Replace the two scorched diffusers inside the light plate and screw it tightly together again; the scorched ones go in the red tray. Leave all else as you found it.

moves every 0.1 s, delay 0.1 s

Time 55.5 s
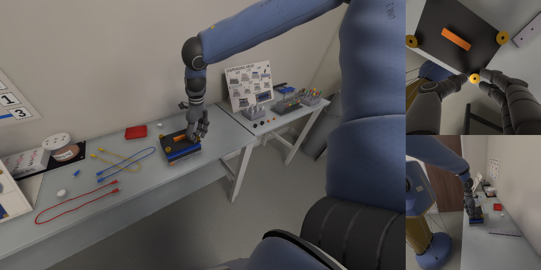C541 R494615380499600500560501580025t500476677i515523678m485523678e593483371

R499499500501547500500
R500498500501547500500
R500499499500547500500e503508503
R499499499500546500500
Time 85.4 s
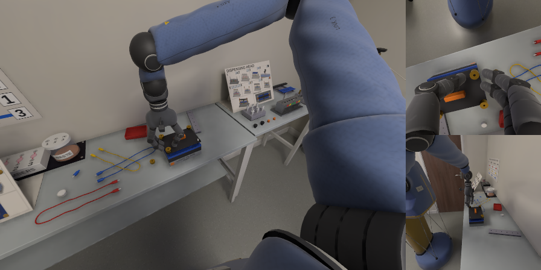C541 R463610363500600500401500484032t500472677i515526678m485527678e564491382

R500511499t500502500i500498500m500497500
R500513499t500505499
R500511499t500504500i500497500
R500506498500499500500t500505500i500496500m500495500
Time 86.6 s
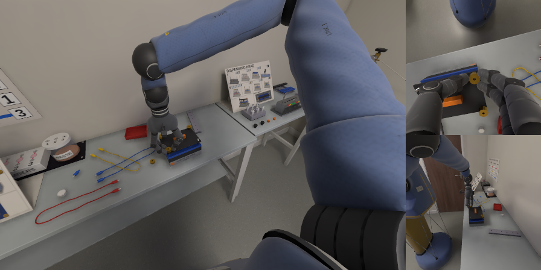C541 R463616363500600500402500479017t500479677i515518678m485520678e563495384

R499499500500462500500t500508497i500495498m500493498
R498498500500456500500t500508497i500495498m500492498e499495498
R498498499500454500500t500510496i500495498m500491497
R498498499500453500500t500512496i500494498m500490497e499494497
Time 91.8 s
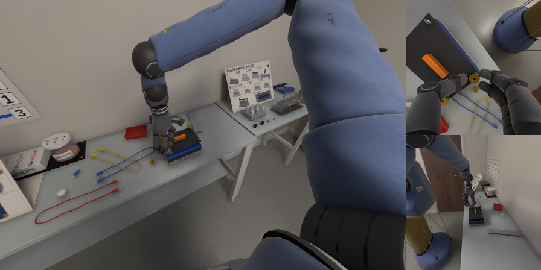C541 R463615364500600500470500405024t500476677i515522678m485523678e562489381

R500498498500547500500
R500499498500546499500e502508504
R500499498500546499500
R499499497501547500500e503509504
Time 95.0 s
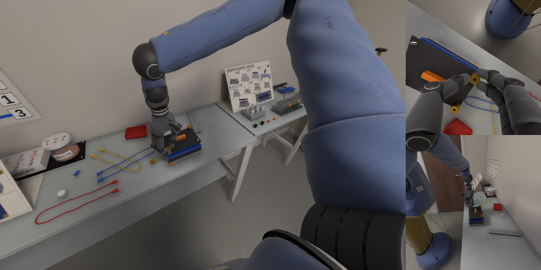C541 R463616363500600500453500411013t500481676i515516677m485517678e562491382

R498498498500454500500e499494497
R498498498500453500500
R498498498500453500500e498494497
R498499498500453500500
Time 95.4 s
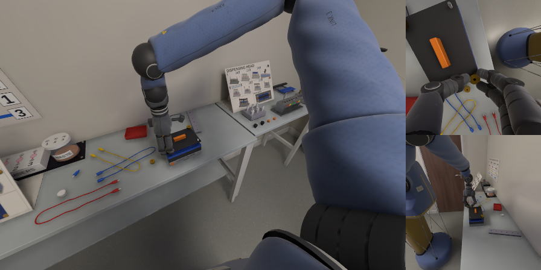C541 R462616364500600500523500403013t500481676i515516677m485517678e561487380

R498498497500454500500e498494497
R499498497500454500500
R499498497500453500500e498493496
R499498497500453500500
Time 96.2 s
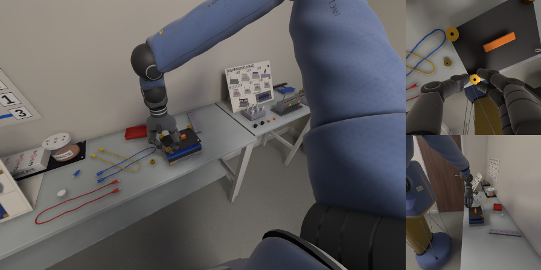C541 R462616363500600500599500511013t500481676i515516677m485517678e558480376

R500498497500453500500e499493496
R501498497500454500500
R501498498500454500500e500493495
R501499498500453500500
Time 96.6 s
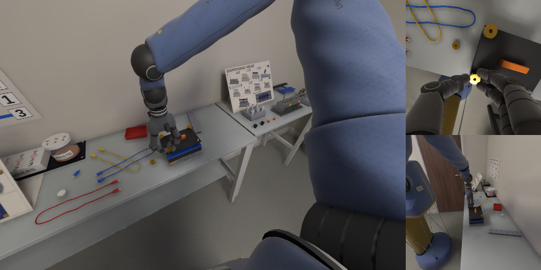C541 R462616362500600500568500574013t500482676i515516677m485517678e557477374

R501498498500453500500e500493496
R501498499500453500500
R501498499500455500500t500509497i500496499m500493497e499494496
R501498499500471500500t500504499i500499500m500497499
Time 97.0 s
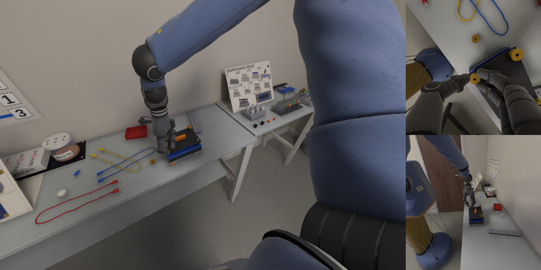C541 R462616362500600500501500600013t500482676i515516677m485518678e556473372

Rt500499500i500501500m500501500
R500497499500500500500t500498500i500502500m500502500
R499496499500504500500t500497500i500503500m500503500
R499496499500518500500t500496500i500504500m500504500
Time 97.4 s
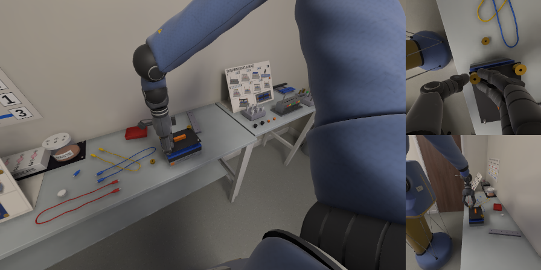C541 R463615362500600500476500597016t500480677i515518678m485519679e556472371

R498498499500536500500e503507504
R498499499500545500500i500502500
R498499499500547500500
R499499499500547500500i500501500e504510507
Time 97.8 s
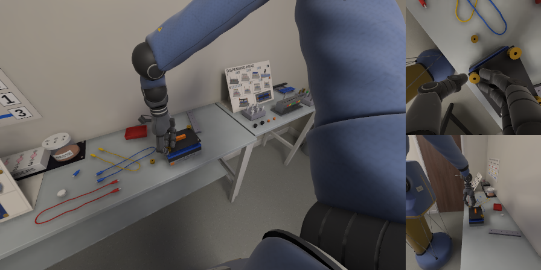C541 R462614362500600500522500597024t500476677i515522678m485523679e557473372

R499499499500547500500
R498499499501546500500e502509506
R499499499500546500500
R499499500500547500500e503509506
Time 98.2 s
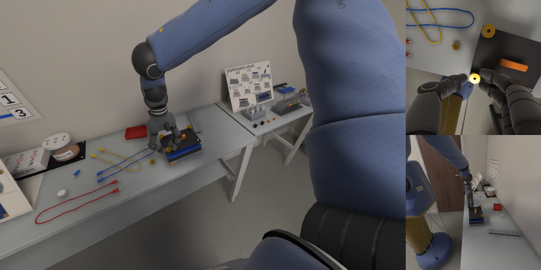C541 R462615363499600500581501558024t500476677i515523678m485523679e558477374

R499499500500547500500
R499499499500546499500
R500500500500547499500e502509505
R500499500501547500500
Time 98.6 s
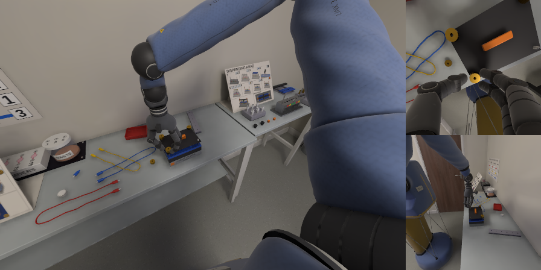C541 R462615363500600500599500490024t500476677i515523678m485523679e559482377

R501498499501546500500e505508504
R501499499500546500500
R500499499500547500500e504510505
R500499499500547500500
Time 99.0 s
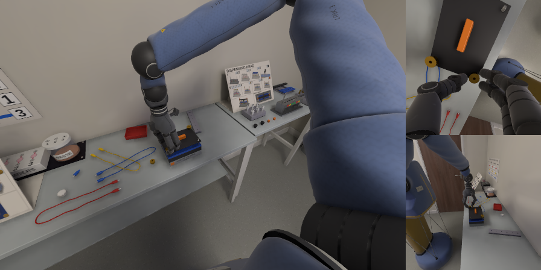C541 R462615364500600500568500427024t500476677i515523678m485523679e561485379

R500499499500546500500e503508504
R501499499500546500500
R501499498500547500500
R501499498500547499500e503509505
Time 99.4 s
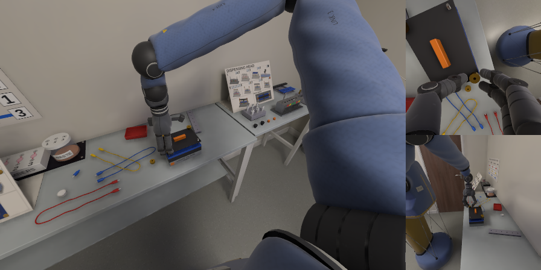C541 R463615364500600500503500400024t500476677i515523678m485523679e562488380

R500499498500547499500
R499498498500546500500e503507503
R500499498500546500500
R501499497500547500500e504508504
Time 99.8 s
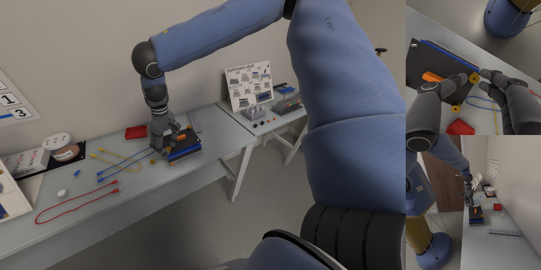C541 R463615363500600500436500424024t500476677i515523678m485523679e563491382

R500499497500547500500
R499499498500546500500e502508503
R499499498500547500500
R499499497500547500500
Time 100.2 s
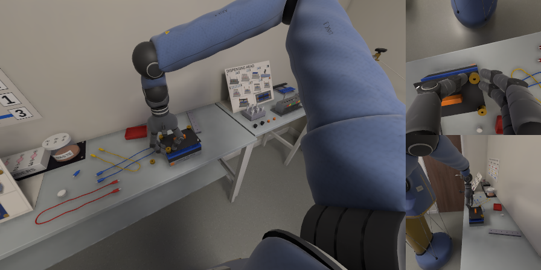C541 R463615363500600500401500485024t500476677i515523678m485523679e563494383

R499499497500546500500e502507503
R499499498500546500500
R499498498501547500500
R499499498500535500500e501506502
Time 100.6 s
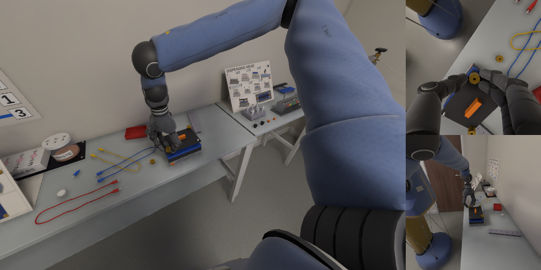C541 R463615362500600499416500554024t500476677i515523678m485523679e564497384

R499499498500515500500
hold
hold
R500499499t500501500m500498500
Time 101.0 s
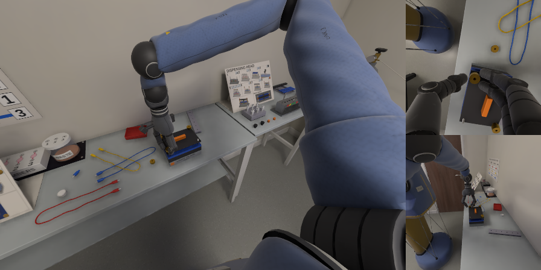C541 R463615362500600500437500578024t500476677i515523678m485523679e564498385

R500501499500499500500t500506500i500496501m500494500
R500502499500498500500
R499501499500497500500t500506500i500495500m500494499
R499500498500497500500t500501499i500494499m500499499
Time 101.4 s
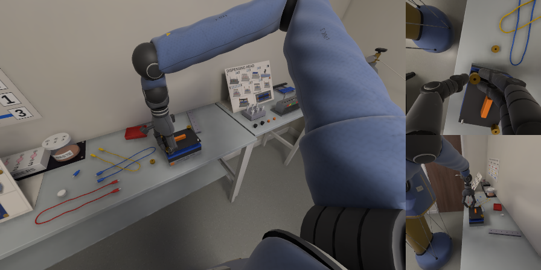C541 R463615362500600500435500576017t500480677i515520679m485519679e564498385

R499500498500498500500t500500499i500494499
R500499499500495500500t500503499i500498499m500497499
R500499499500479500500t500507498i500497499m500494498
R500499499500462500500t500510497i500496498m500492498e500497498
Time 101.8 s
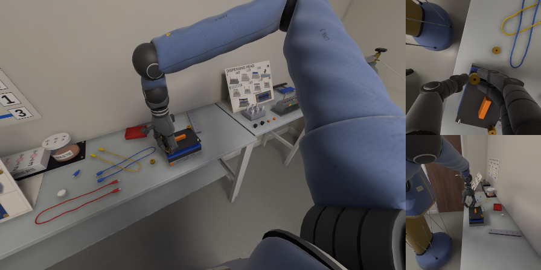C541 R463616362500600500428500570015t500480677i515517678m485518678e564498385

R500499499500454500500t500510497i500494498m500492498
R500499500500453500500t500511496m500491497e500496498
R500498500501454500500t500512496i500493498m500490497
R499498500501454500500t500511496e499494497
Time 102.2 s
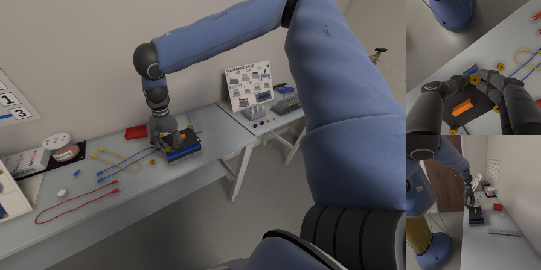C541 R463616363500600499400500508013t500482677i515517678m485518678e564496384

R499499500500453499500
R499499500500453499500e499495498
R498499500500453500500
R498499499500453500500e499493497
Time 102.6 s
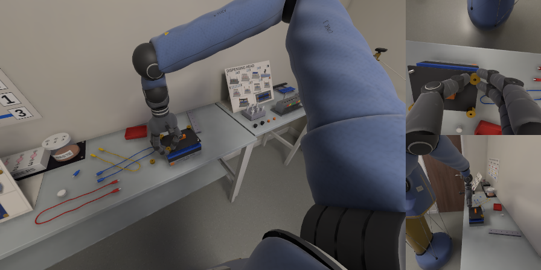C541 R463616363500600500420500440013t500482677i515516678m485518678e563493383

R498499499500454500500
R498499499500454500500
R498499499500453500500e501495498
R498499498500453500500
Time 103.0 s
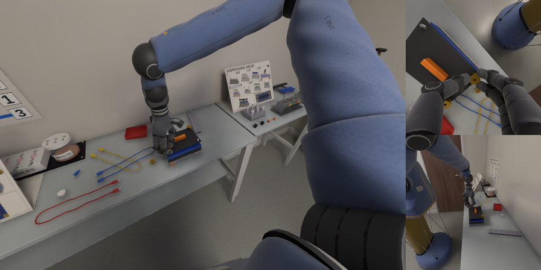C541 R463616364500600500479500402012t500482677i515516678m485517678e562490381

R498498498500453500500e499494497
R498499498500453500500
R498499497500454500500e498494497
R498498497500454500500
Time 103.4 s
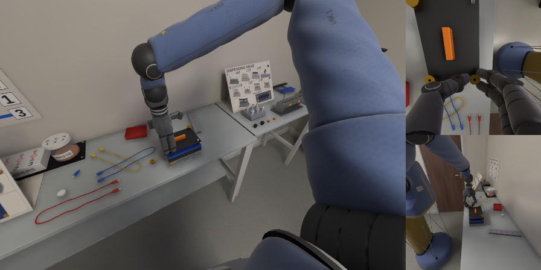C541 R462616364500600500549500413013t500482677i515516678m485517678e560487380

R499499497500453500500e499493496
R499499497500453500500
R499499497500453500500
R499499497500454500500e499494497
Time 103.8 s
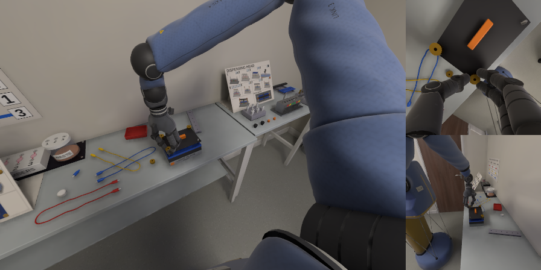C541 R462615363500600500595500467012t500482677i515516678m485517678e559483378

R500498497500454500500
R500499497500453500500e500493496
R500499497500453500500
R500498497500454500500e500494497
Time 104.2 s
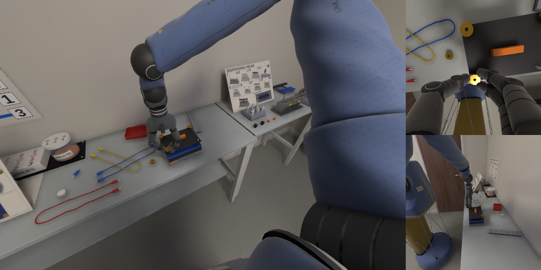C541 R462615363500600500593500538013t500482677i515516678m485517678e558479376

R501499498500454500500
R501499498500453500500e500493496
R501498498500453500500
R501499498500454500500e500493496
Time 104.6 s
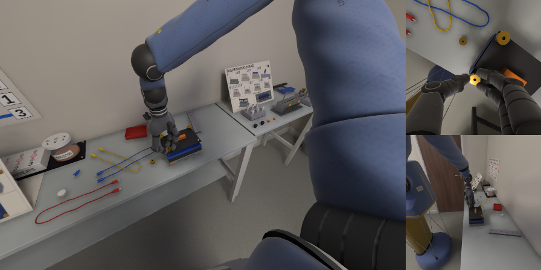C541 R462615362500600500544500590012t500482677i515516678m485518678e557476373

R501499499500454500500
R501498499500454500500t500510496i500495498m500492497
R501499499500470500500t500504499i500498499m500496499e500496497
R500499499t500499500i500501500m500501500
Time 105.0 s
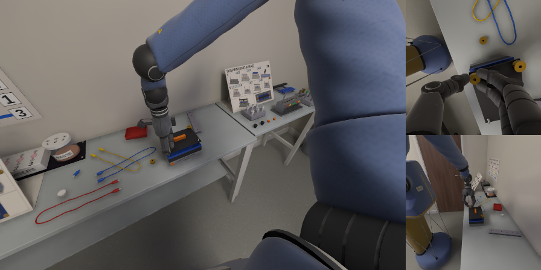C541 R463616362500600500478500598013t500482677i515516678m485518678e556472371

R500497499500500500500t500498500i500502500m500502500
R500496499500504500500t500497500i500503500m500503500
R499496499500519500500t500496500i500504500m500504500
R498498498500536500500t500496500i500505500m500504500
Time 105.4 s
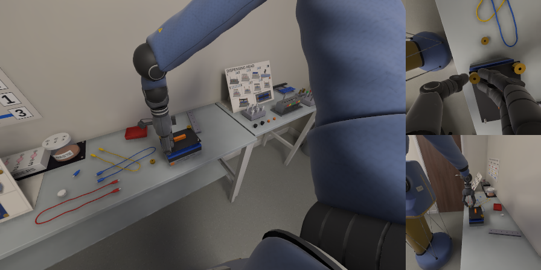C541 R463615362500600500481500598018t500479677i515519678m485520679e556471370

R498499499500545500500e502509506
R498499499500547500500i500502500
R498499499500547500500
R499499499500547500500e503510506
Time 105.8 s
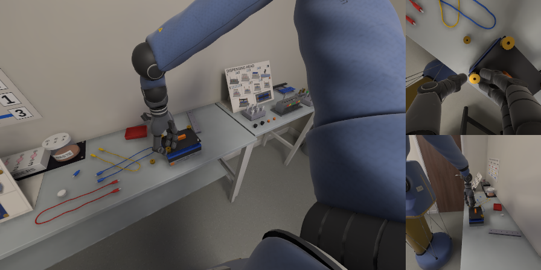C541 R462615362499600500547501588026t500475677i515523678m485523679e557475373

R499499500500546500500
R499499499500546500500
R499499500500547499500e502509506
R499499500501547500500
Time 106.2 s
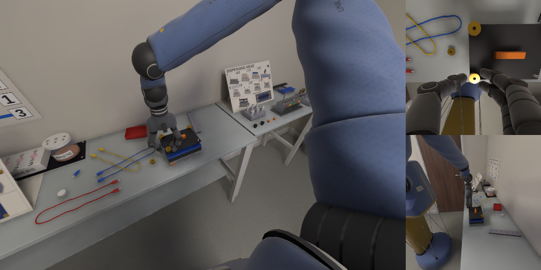C541 R462615363500600500594501535026t500475677i515523678m485523679e559479375

R499499499501546500500e503508505
R500499499500546500500
R500499500500547500500e503509505
R500499500500547500500
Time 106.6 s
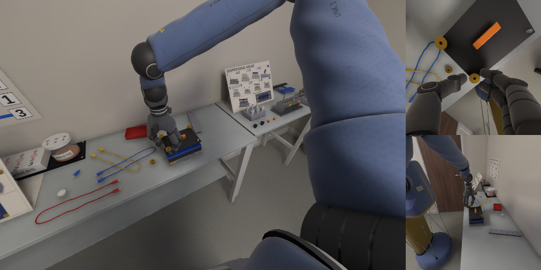C541 R462615363500600500593500464026t500475677i515523678m485523679e560482377

R500499499500546500500
R501499499500546500500e503509504
R501499499500547499500
R500498498500547499500e503508504
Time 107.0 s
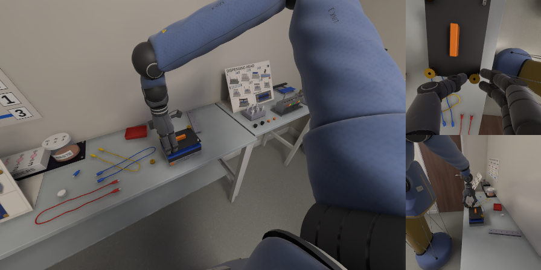C541 R462615364500600500554500416026t500475677i515523678m485523679e561485379

R500499498500547500500
R501499499500546500500e505509505
R501499499500546500500
R500499498500547500500e503508504
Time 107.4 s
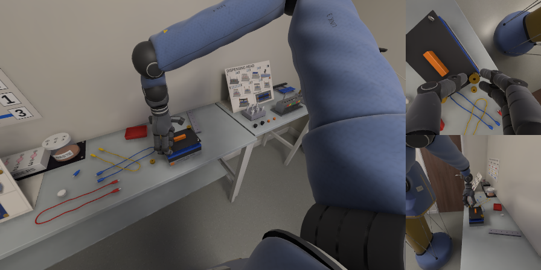C541 R463615364500600500476500403026t500475677i515523678m485523679e562489381

R500499498500547500500
R500499498500546500500
R500499497500546500500e502508503
R500499497500547499500
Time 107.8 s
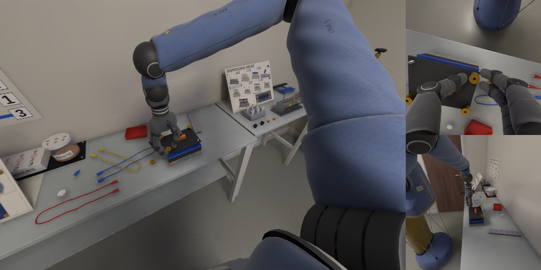C541 R463615363500600499418499443026t500475677i515523678m485523679e563493383

R500498497500547499500e502508503
R499499498500547500500
R499499498501546500500e503508504
R499499498501546500500
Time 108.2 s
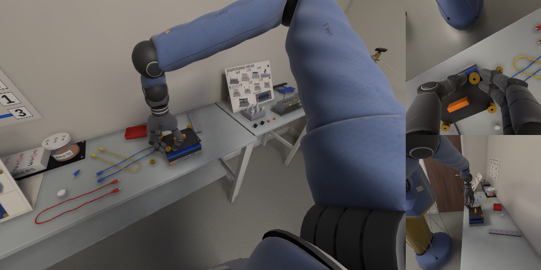C541 R463614363500600500401500512026t500475677i515523678m485523679e564495384

R499499497500547500500e502507503
R499499497500547500500
R499499498500534500500
R499499499500514500500
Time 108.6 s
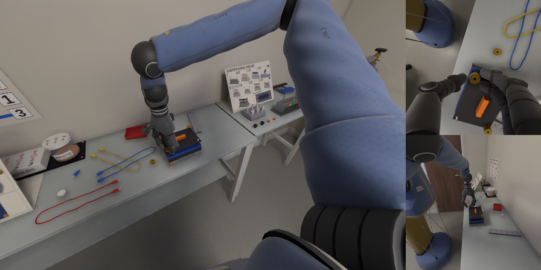C541 R463615362500600500431500573026t500475677i515523678m485523679e564498385

R500499499500503500500
hold
Rt500502500i500498500m500498500
R499500499500499500500t500506500i500494500m500494500
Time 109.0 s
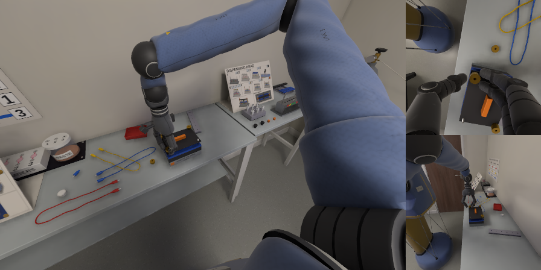C541 R463615362500600500436500577026t500475677i515523678m485523679e564499385

R499502499500498500500
R499502499500498500500t500506500i500494500m500494500
R500500499500498500500i500494499m500498499
R500499498501498500500t500503499i500499499m500497499
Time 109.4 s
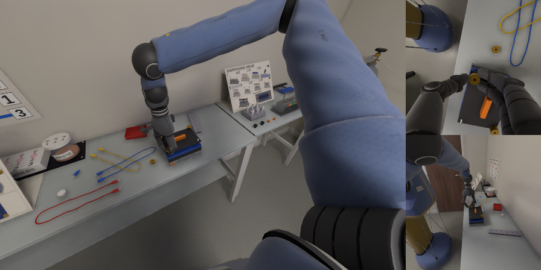C541 R463616362500600499435500576015t500480678i515518679m485518679e564499385

R500499498501497500500t500507497i500496498m500495498
R500499499500485500500t500510495i500494497m500491497e500497498
R500499500500468500500t500510496i500492498
R500498500500457500500t500510496i500492498m500490497e501496498
